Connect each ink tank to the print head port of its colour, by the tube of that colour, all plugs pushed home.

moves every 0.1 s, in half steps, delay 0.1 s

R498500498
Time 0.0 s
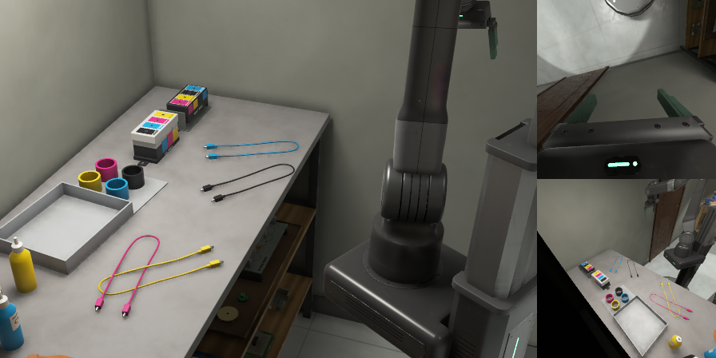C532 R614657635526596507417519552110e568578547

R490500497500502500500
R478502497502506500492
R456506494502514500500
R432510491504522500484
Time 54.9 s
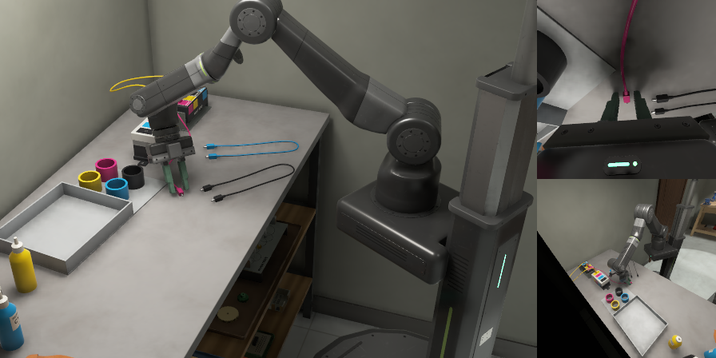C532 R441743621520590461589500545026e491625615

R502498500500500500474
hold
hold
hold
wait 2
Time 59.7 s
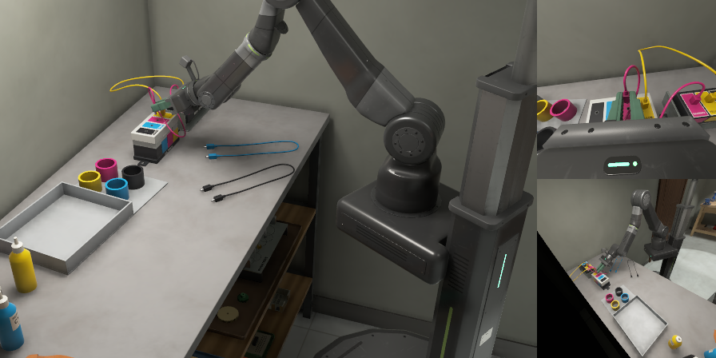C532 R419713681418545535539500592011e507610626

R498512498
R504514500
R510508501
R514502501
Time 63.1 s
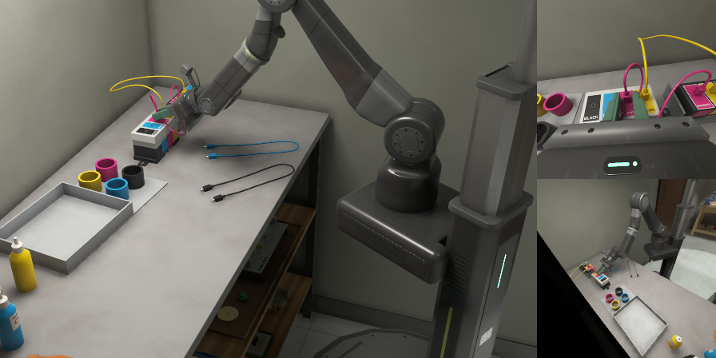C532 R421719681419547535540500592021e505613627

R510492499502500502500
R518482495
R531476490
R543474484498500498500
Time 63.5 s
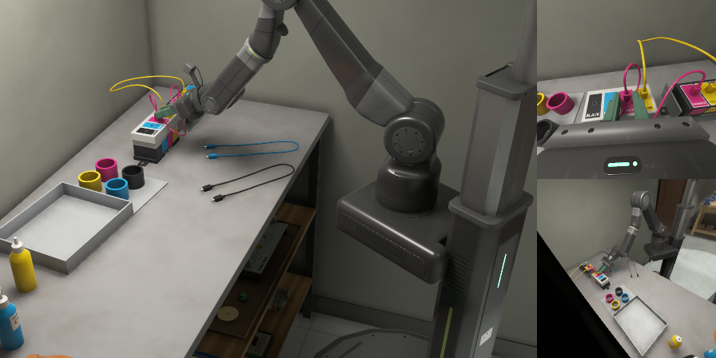C532 R425716680418546535539500592021e508610626

R555474481495500488500
R561476483489502477505
R565482485484504465500
R561490487480504461500
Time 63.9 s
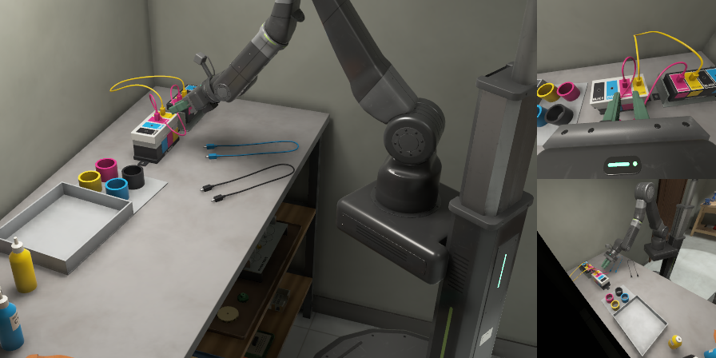C532 R437711676428561532541500591021e519599622

R547496488480508469500
R532498494481512479500
R528498493483512481500
R530500492477518485500
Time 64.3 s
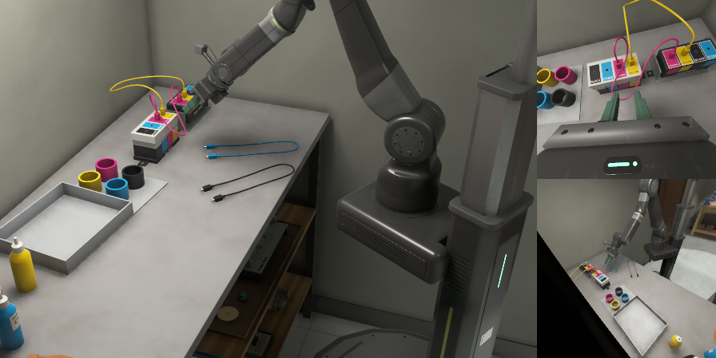C532 R445711674443578527548505588026e525595620

R530500492467528488500
R528500491460536492500
R526502491458538496500
R524502491460536498500
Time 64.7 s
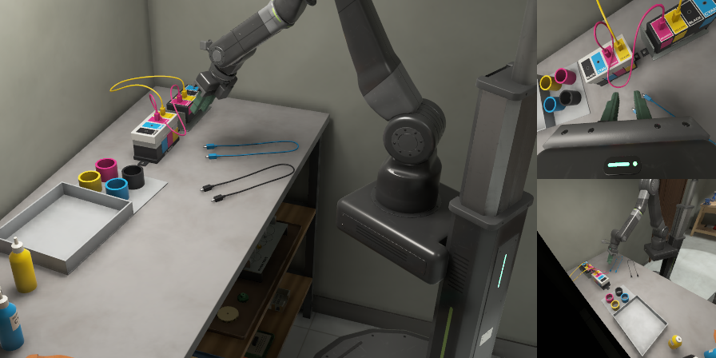C532 R451712672453587516568524569026e527593621

R522502493462536498500
R522504493464536498500
R520504491466538500500
R520504493468538504500
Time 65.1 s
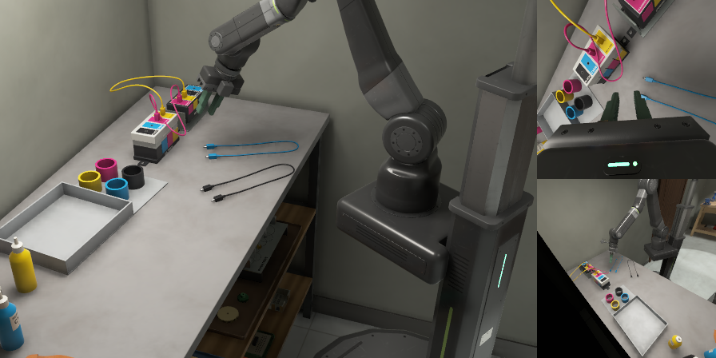C532 R455713671457590504584539538026e529593623

R520502493470538506500
R520504495472538507500
R518504495474538507500
R518504495474538507500
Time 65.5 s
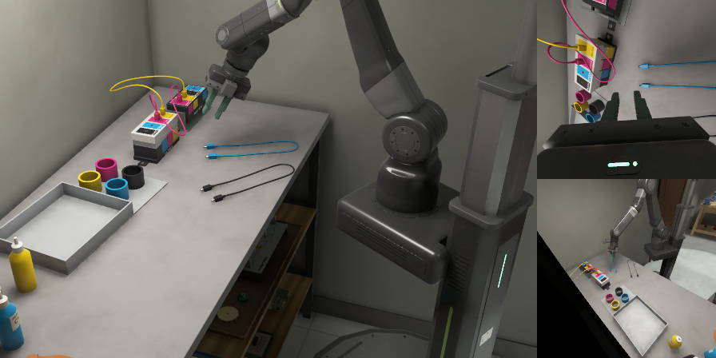C532 R459714669452588498588548503026e531593626

R518506495474538507500
R518506495474536505500
R516506497474536505500
R516506495474536505500
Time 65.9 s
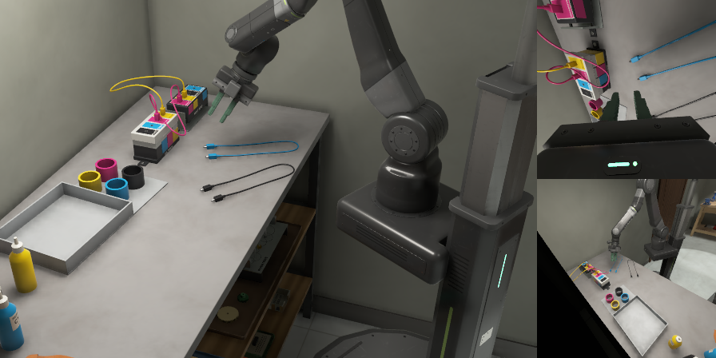C532 R463715669447585495582549469026e533592628

R518508495474538505500
R518510495472538505500
R518510495470538504500
R520510497470540504500
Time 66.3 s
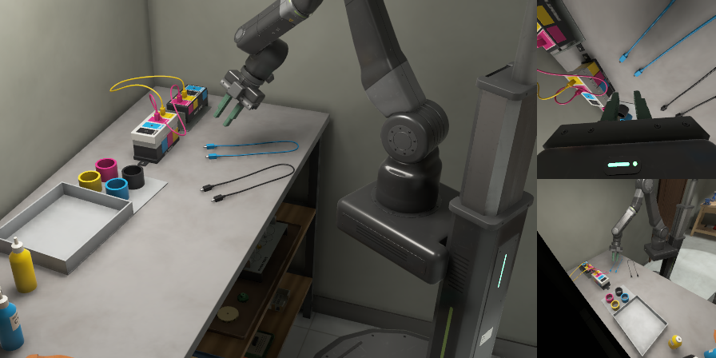C532 R466718668443582493566541437026e535593630

R520510495470542504500
R520512495468542504500
R520512495466542502500
R520514497466544502500
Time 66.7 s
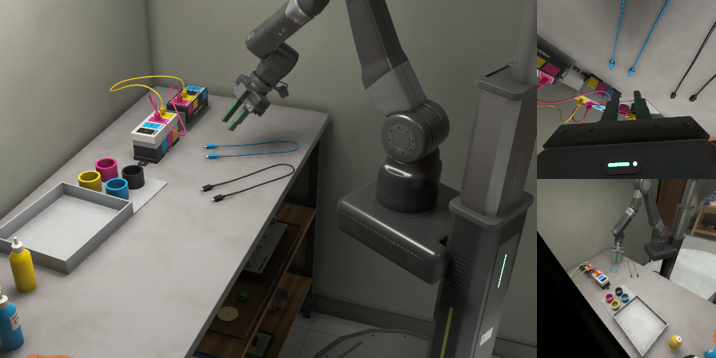C532 R470720667438578492540523411026e536593633

R518514495468544504500
R512520495472538505500
R504526496478528503500
R496530498484518501500
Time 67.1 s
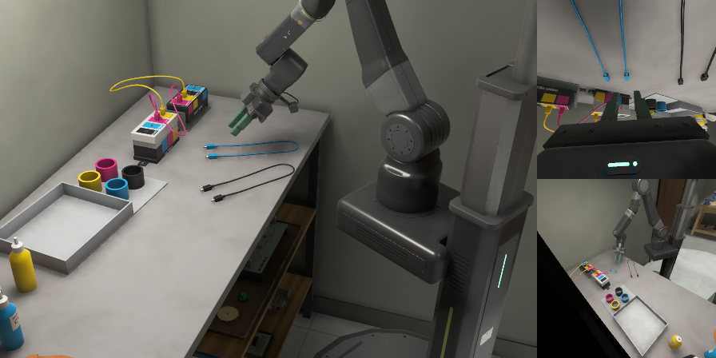C532 R472725666434575494513504401026e536595638

R490530497492508502500
R488524497
R492516498500500500500
R496506498
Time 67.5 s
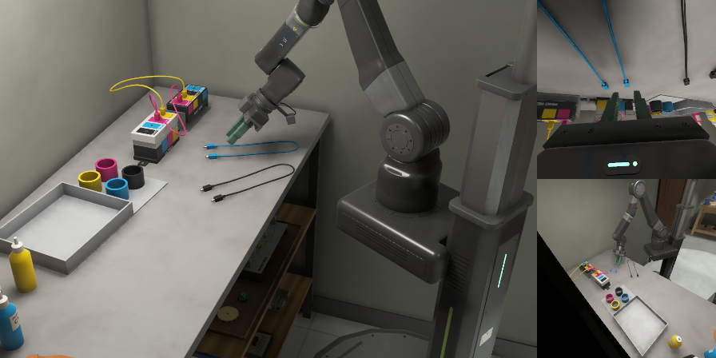C532 R470731666433574494509500400026e532599641

R500502498
hold
hold
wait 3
R500498496
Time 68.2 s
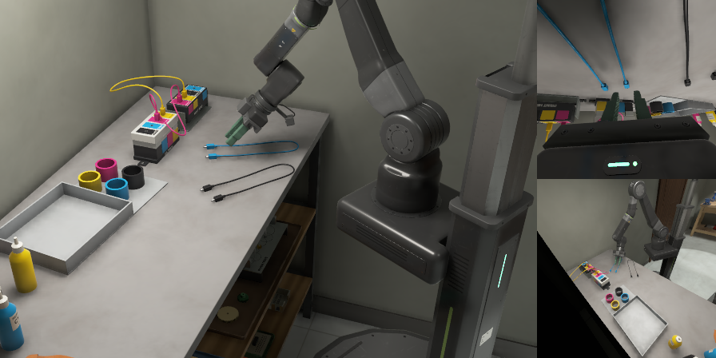C532 R470731666433574494509500400026e531600642

hold
hold
R500500500
R496504500
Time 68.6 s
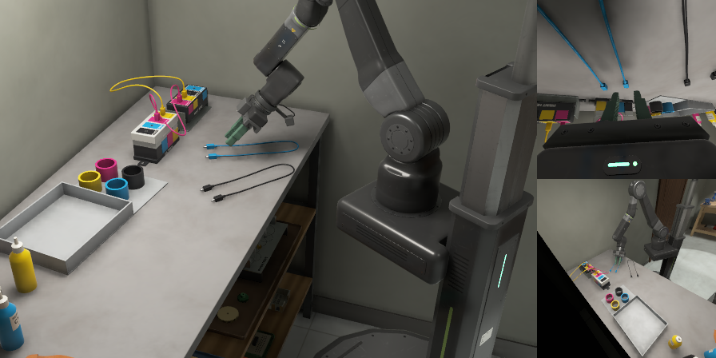C532 R470731666433574494509500400026e531600642

R490510497500498500500
R478518497500494500500
R470526496500490500500
R468532496500490500500
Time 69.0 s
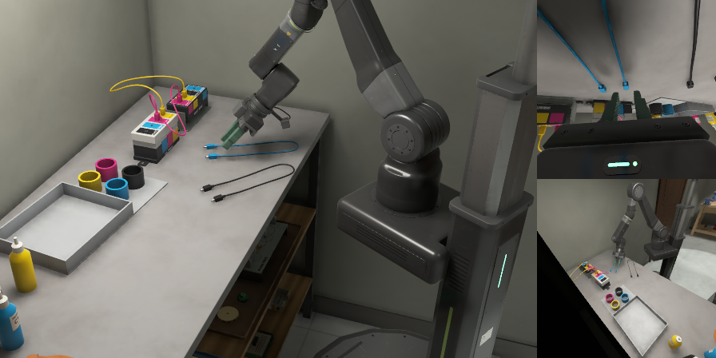C532 R465735666434575491513500401026e527604644

R470532494500492502500
R478526495
R486518497500498500500
R494512498
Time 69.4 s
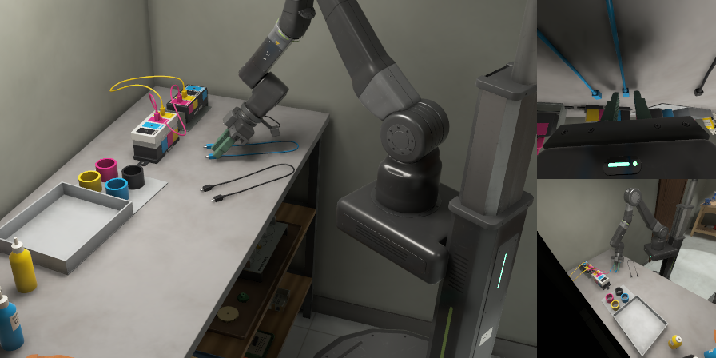C532 R460741665434574488517500401026e521609646

R498506500
R500502500
hold
hold
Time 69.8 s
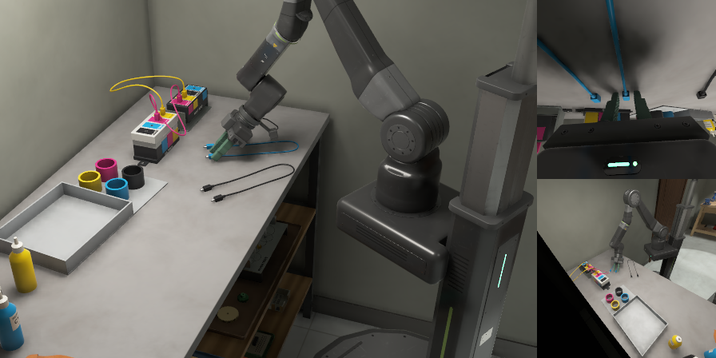C532 R459742665434574488517500402026e520610647

R502498498500500500474
hold
hold
R500498500
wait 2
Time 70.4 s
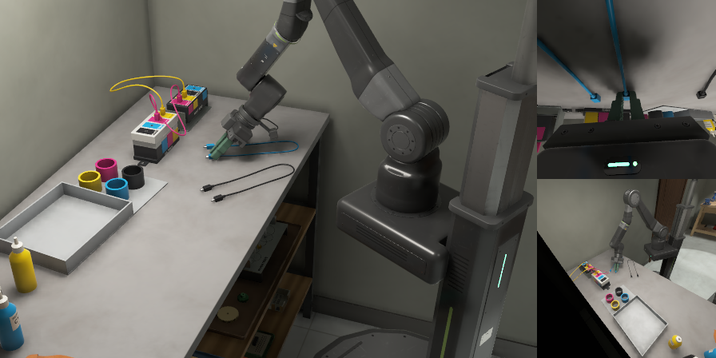C532 R459742665434574488517500402011e520610647

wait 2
R502488498
R502478500
R502464502502494500500
R502454504502488498500
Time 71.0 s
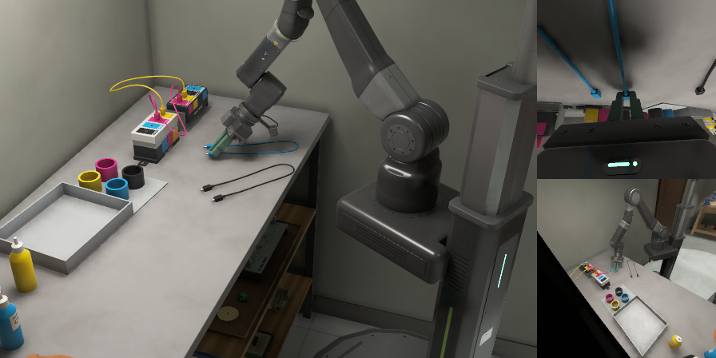C532 R459738665434574487519500402011e522607645

R502452508500476496500
R501458512502464494500
R503472520504452492500
R505480524505444490500
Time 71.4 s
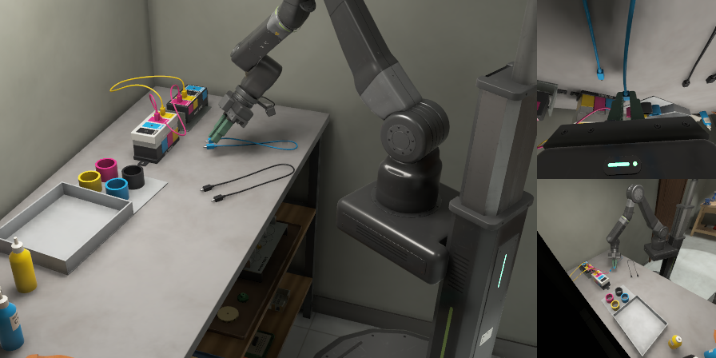C532 R459729668443577473544501410011e524605643

R505486526507440490500
R507486526508440490500
R507486526508440492500
R507486528508440492500
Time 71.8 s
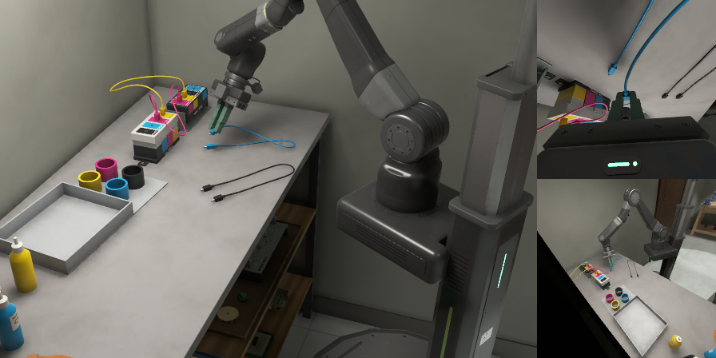C532 R461726674465583456579500439011e520611648

R504486530510440495500
R504486530512440497500
R506486530512440497500
R506484532512440499500
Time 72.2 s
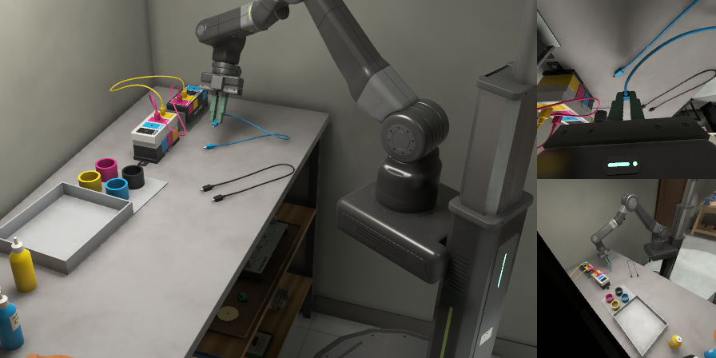C532 R462724681490588453598500480011e515617650

R504486534512438499500
R504486534512438501500
R504486536510440503500
R504484538512440503500
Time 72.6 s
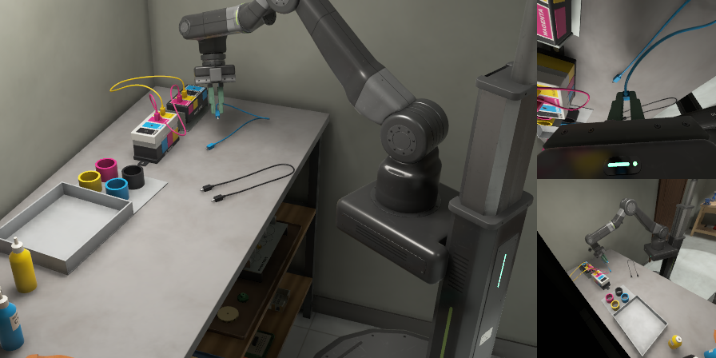C532 R462721689510591461596501527011e510622650

R502486538512440505500
R500486538514442507500
R498488544517450513500
R495486552523458521500
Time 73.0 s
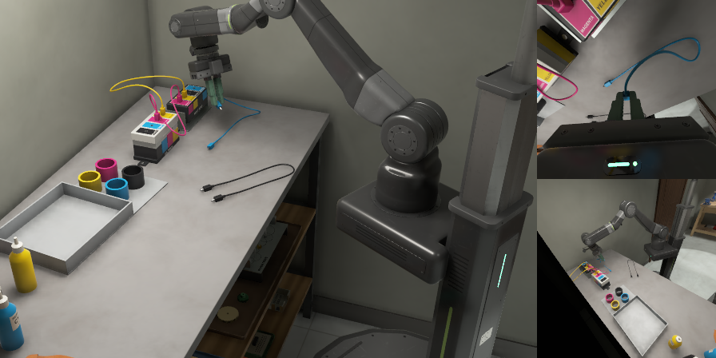C532 R462718699519596477577501564011e508623649

R491488560531468530500
R487488563536476538500
R485486567538482544500
R484484569538486548500
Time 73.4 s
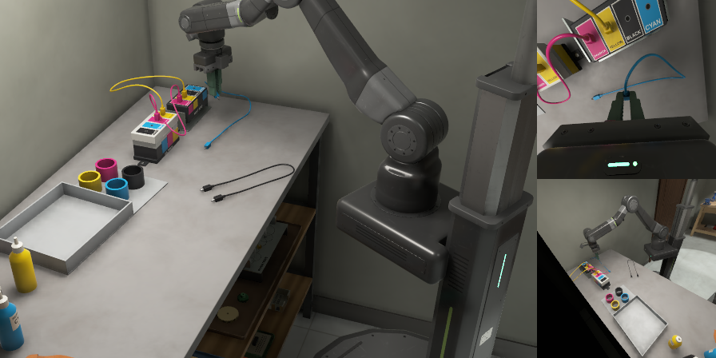C532 R459715713495600504562500579011e515615647

R482484569536486550500
R481484567534486550500
R475484563532488550500
R471488559528490545500
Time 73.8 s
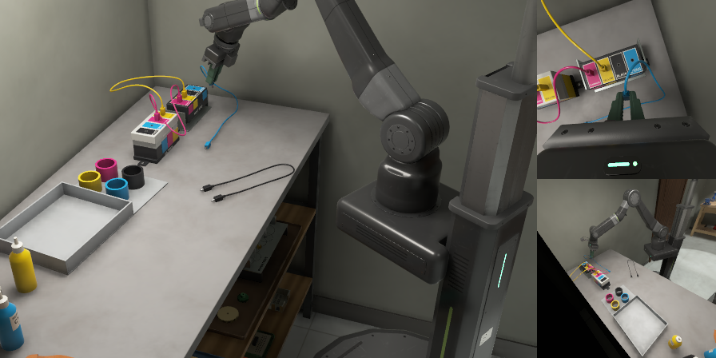C532 R454712727459588525552500585011e522610648

R463494552524494539500
R456502544518498533500
R458510530513500525500
R467516520509500516500
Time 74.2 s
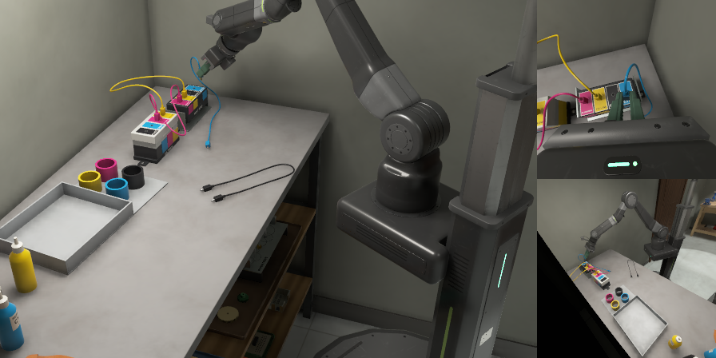C532 R445713737439571535550500587011e522614654

R479520511505500510500
R490520503
R498516500
R500510498
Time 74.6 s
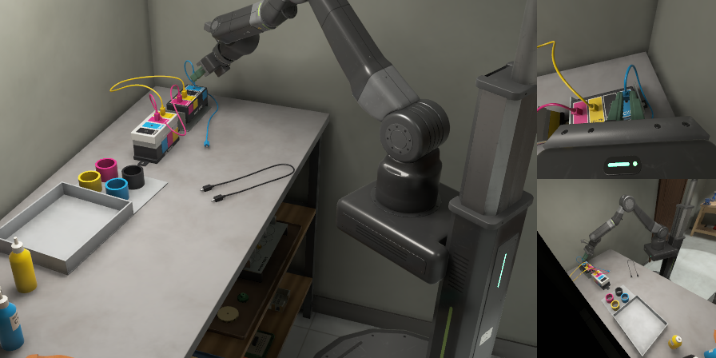C532 R442717739436567537550500587011e520618656

hold
R502500498
hold
hold
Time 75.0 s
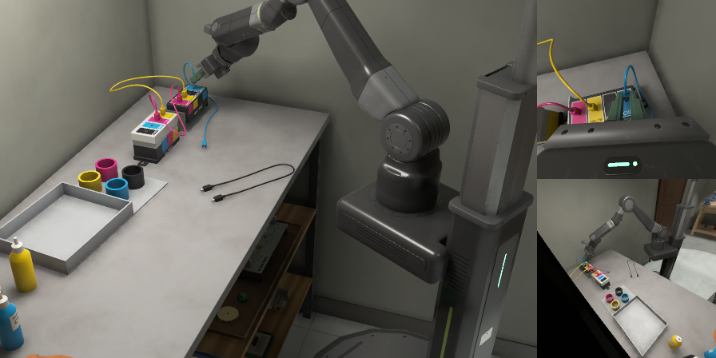C532 R442718739436567537550500587011e520618657

hold
R500502498
R500508496
R500512496
R500514498
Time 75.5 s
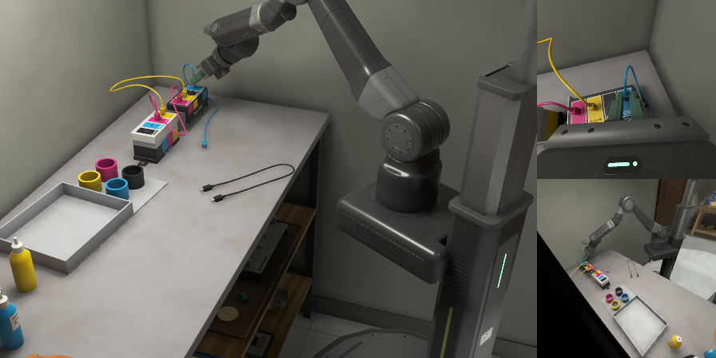C532 R442720738436567537550500587011e519619657

R500516498
R502520498
R500530498500498500500
R500540500498498498500
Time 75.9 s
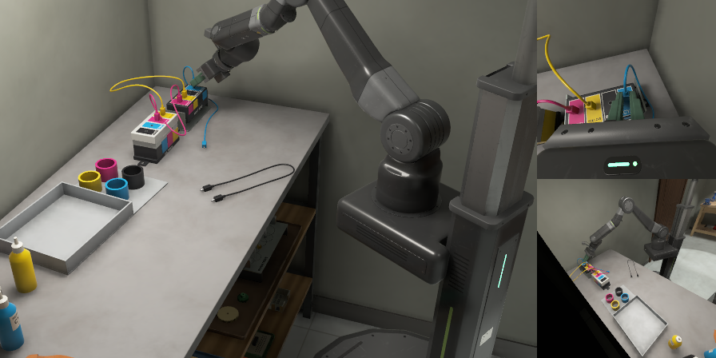C532 R442721738435566538550500587011e519620658

R500548500
R500554500494500492500
R500552500493500488500
R500554500491500486500
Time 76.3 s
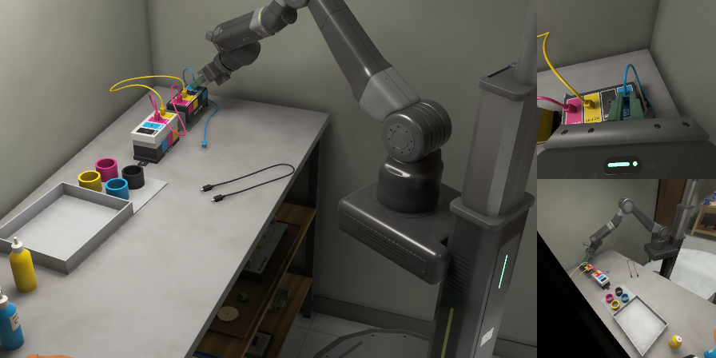C532 R442723738434565538549500587011e518622659

R500554500489500481500
R500550500489500481500
R500536500493500490500
R500520500496500498500
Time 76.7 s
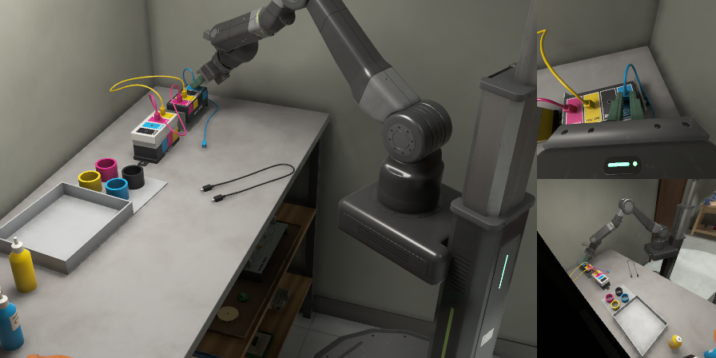C532 R442723738437569536549499587011e518622658

R500506500500500500500
R500494500500500502500
R500490500
hold
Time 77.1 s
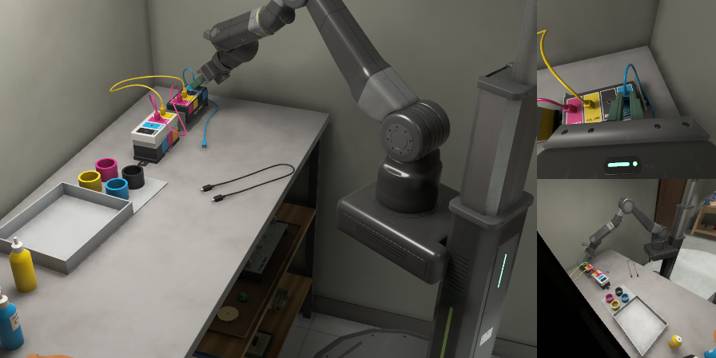C532 R442723738436568536549500587011e518621658

hold
R502496496500500500500
hold
hold
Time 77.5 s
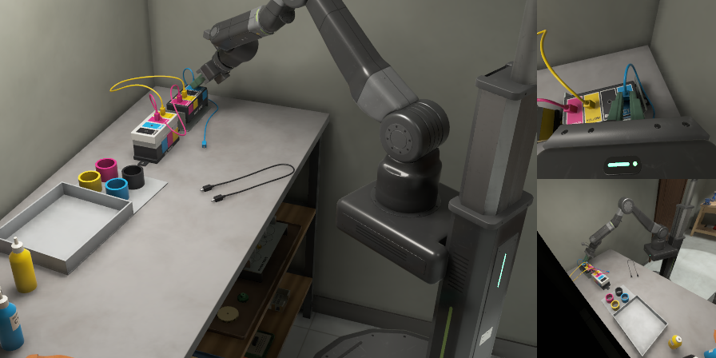C532 R442723738437568536549500587011e518621658

hold
R502496498500500502510
hold
hold
hold
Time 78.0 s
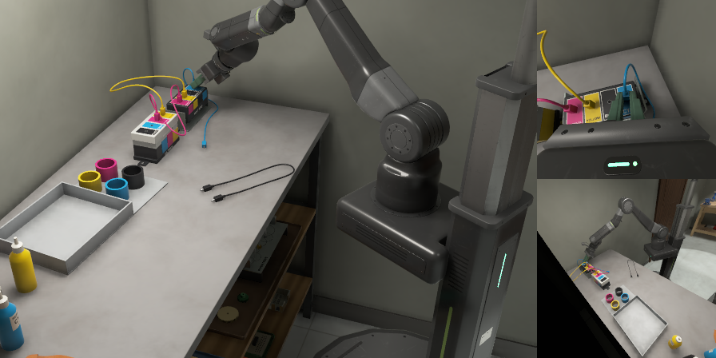C532 R442723738436568536549501587011e518621658

hold
hold
R504498498
R506488496502500500500
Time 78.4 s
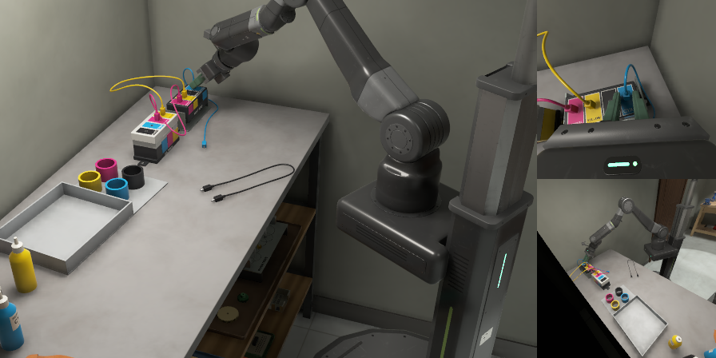C532 R442722738436568536549501587021e519620658

R512478493
R521470485
R529466481498500496500
R531468476495502490500
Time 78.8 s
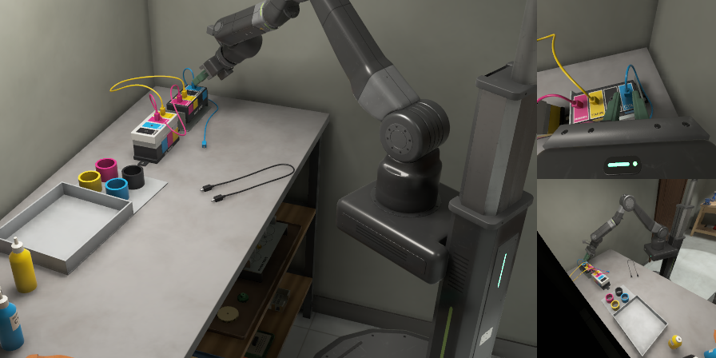C532 R446717736437569536549500587021e522615655

R526476467487506481505
R518486463480510469500
R512496461476512459500
R510502458472514455500
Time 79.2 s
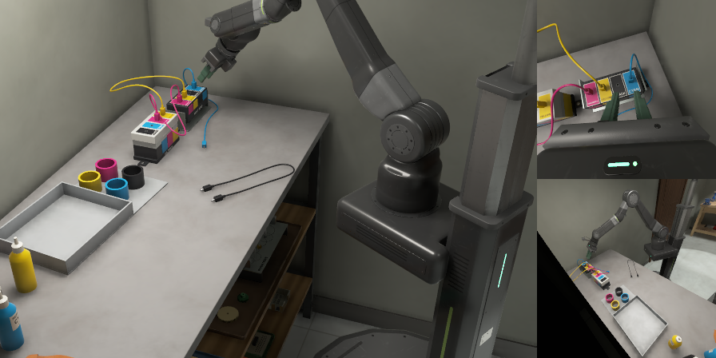C532 R450713728455585529555500584026e521611648

R510504456468516452500
R510502454464518452500
R508502452462518454500
R507502450462518458500
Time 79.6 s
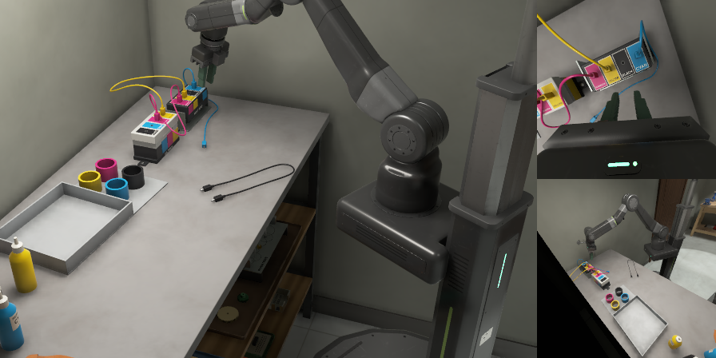C532 R452714718491599508565500576026e512618649

R507504448464520462500
R505506446466528468500
R501510446469538474500
R499514446473546483500
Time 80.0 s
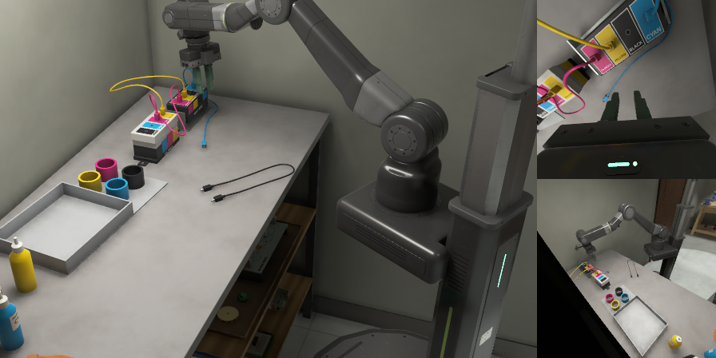C532 R453716707514597482580500560026e504631652

R497518446477550489500
R495520446478552491500
R495524450482548493500
R496528460486536497500
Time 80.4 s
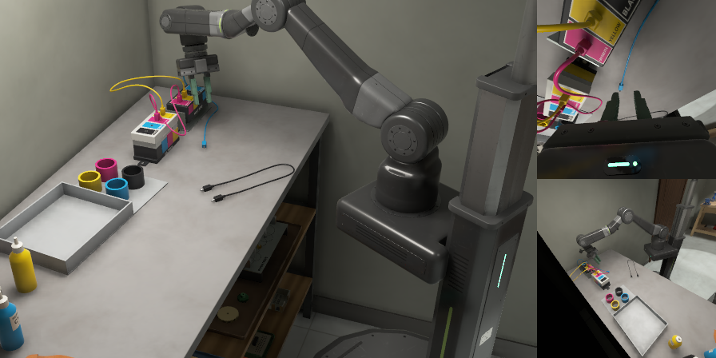C532 R451721696511592462597500526026e503633653

R500532468490524499500
R501534478494514500500
R503530486
R503522490
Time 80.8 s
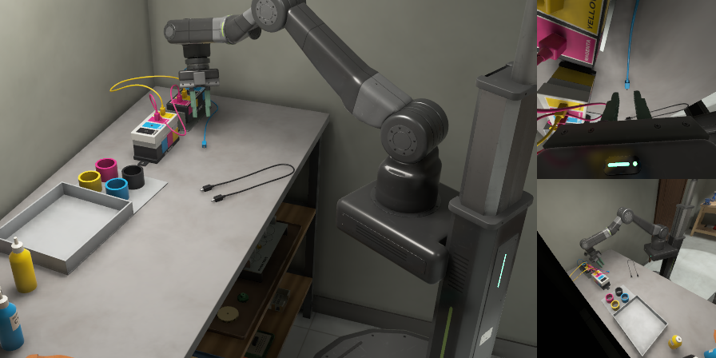C532 R451728691506590457599500514026e503634653

R502512494
R502502498500500500500
hold
hold
hold
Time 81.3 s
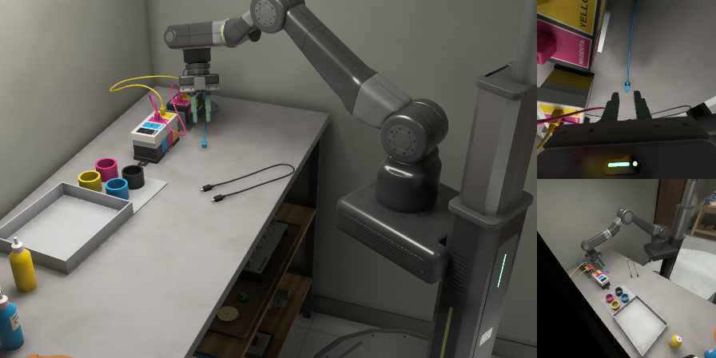C532 R451729690506590457599500514026e503634653

hold
R502504494
R503512490
R505524482
R505534476
R505538472
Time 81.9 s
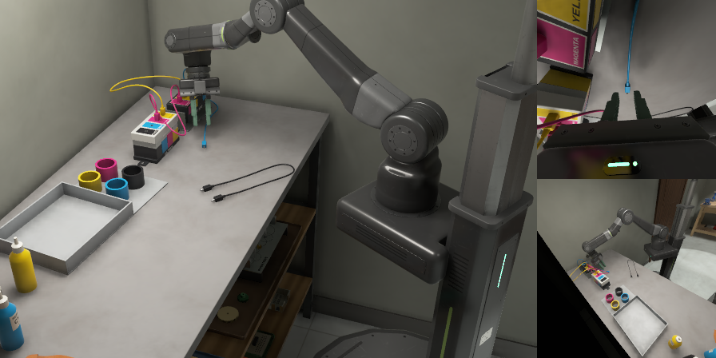C532 R451734688506590457599500514026e502635652

R505538474
R505532482
R505522488
R504514494
